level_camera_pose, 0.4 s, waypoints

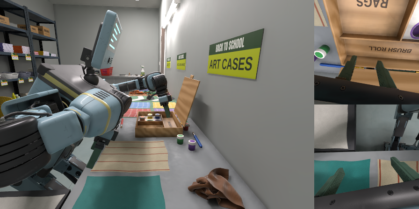R -219 308 513, -43 89 -13, -26 1 97, 110. L 73 288 947, 29 96 -2, 11 -1 99, 47. Base. Camera 398, 0 23 97, 100 -2 0
R445577378457589487474501597110 L518572487529596498511499599047 B500500500

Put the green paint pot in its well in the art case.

L530575451529596494522499597047
